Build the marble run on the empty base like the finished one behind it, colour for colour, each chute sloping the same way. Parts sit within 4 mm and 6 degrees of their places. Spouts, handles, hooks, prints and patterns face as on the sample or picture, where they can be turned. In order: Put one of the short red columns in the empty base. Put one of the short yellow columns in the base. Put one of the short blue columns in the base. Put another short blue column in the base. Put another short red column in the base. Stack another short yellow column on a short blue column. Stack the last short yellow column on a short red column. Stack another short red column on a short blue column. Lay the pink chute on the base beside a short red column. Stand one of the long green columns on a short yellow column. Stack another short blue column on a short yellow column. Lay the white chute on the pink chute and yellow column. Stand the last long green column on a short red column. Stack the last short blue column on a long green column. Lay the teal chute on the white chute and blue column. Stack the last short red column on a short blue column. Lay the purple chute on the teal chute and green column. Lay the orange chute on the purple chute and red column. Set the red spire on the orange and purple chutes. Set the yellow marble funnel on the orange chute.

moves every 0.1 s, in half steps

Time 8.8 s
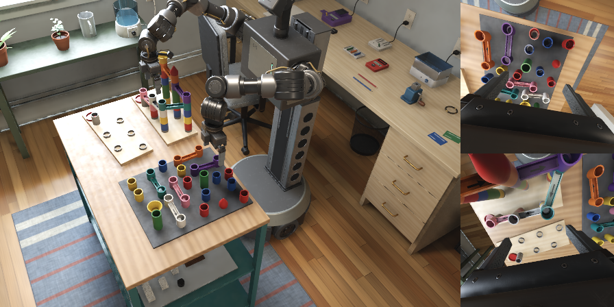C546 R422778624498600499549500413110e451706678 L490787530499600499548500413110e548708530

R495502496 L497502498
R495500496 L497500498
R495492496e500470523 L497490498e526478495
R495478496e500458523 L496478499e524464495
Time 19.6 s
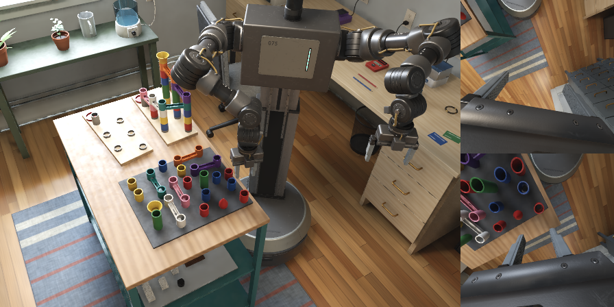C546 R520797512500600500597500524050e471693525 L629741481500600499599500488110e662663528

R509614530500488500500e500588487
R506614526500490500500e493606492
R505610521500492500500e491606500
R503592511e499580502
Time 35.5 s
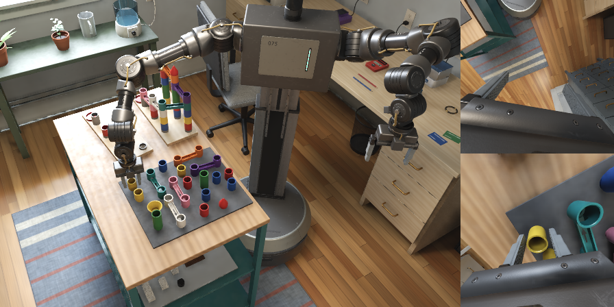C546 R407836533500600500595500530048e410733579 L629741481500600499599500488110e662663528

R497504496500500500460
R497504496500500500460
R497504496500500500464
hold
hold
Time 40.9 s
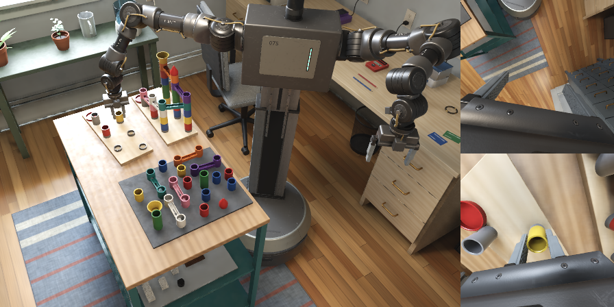C546 R376832634500600500595500530035e407711647 L629742481500600499599500488110e662663527

R499508497
hold
hold
R499506497500500500513
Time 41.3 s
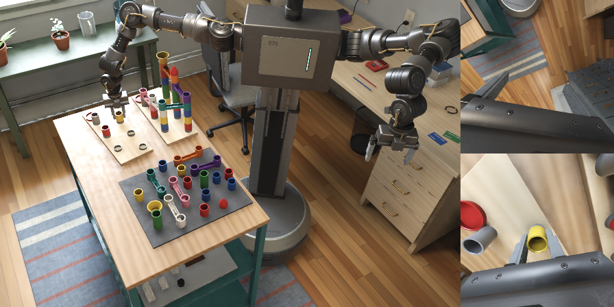C546 R376832634500600500595500530035e407711648 L629742481500600499599500488110e662663528

hold
hold
hold
hold
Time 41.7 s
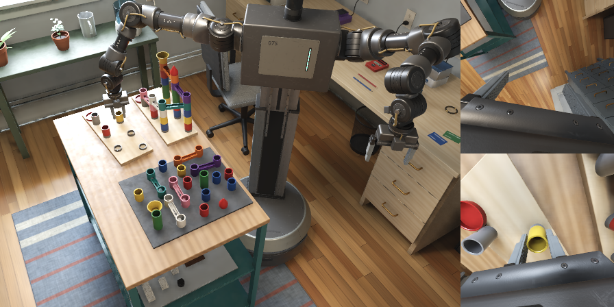C546 R376832634500600500595500530043e407711648 L629741481500600499599500488110e662663528

hold
R498504499
hold
hold
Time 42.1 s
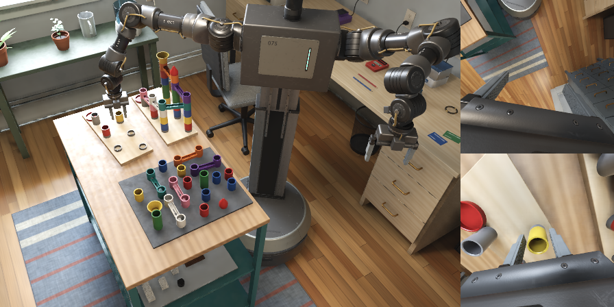C546 R376833634500600500595500530048e407711648 L628741481500600499599500488110e662663528

hold
hold
hold
R499488497
R501470498
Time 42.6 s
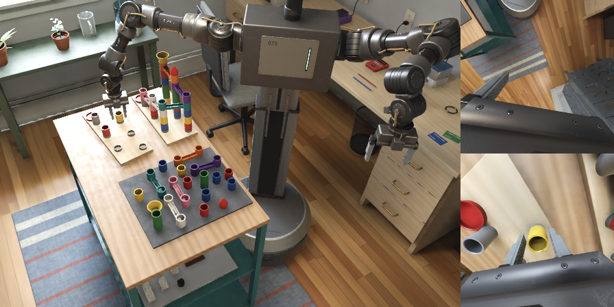C546 R376831634500600500595500530048e407711648 L628741481500600499599500488110e662663528

R502448496
R507434490
R521436468500498500500
R541446445e522466539
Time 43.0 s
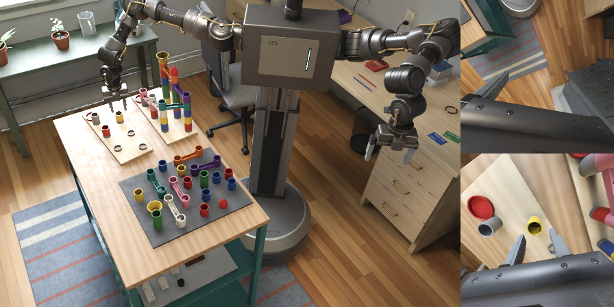C546 R379819631500600500595500531048e410703654 L629741481500600499599500488110e662663527

R559462420
R568472407501498498500
R573484401501496498500
R574490399
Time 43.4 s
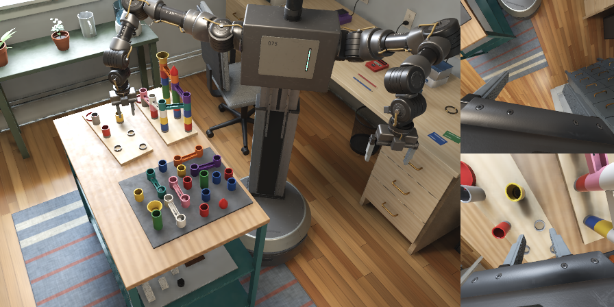C546 R393813613500600500595500532048e409702652 L629741481500600499599500488110e662663528

R576496400500498500500
R574498401500498500500
R575502402500496500500
R574506401
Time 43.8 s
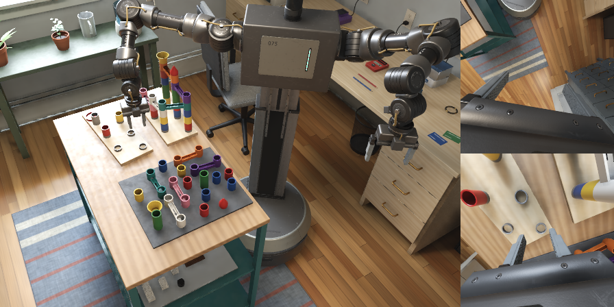C546 R408812594499600500594501534048e405706641 L629741481500600499599500488110e662663528

R574510401501498498500
R574514399501498498500
R575520402500496500500
R573526403
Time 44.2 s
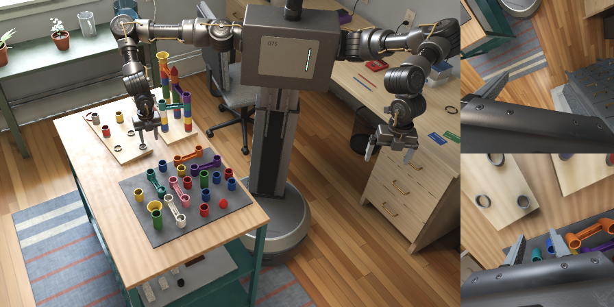C546 R423815575499600500593500536048e401715622 L628741481500600499599499488110e662663528

R571534406500498500500
R564540414501498498500e506532412
R548548435e509524432
R531548455e506518463
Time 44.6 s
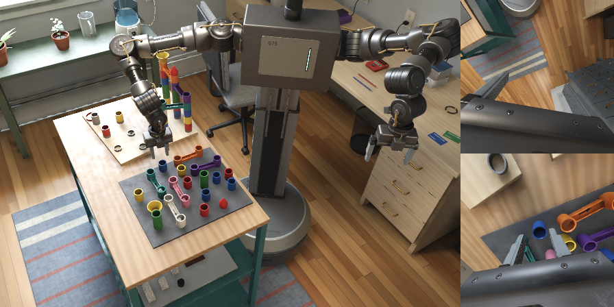C546 R434823560500600501593500537048e403724600 L629742481500600499599500488110e662663528

R515542481
R504530493
hold
hold
